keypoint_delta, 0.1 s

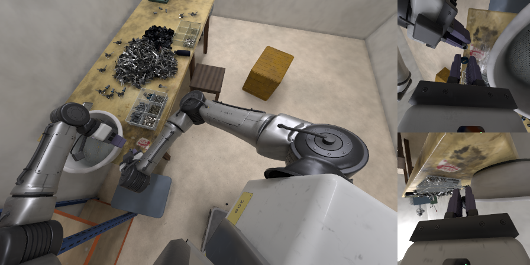R -285 583 123, -43 66 62, -80 4 -59, 11. L -320 514 159, 44 87 -21, -82 48 31, 15. Camera 1422, 0 93 36, 100 0 0

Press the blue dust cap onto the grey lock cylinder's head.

R503504495483489500500489511 L504520498519490491494503500
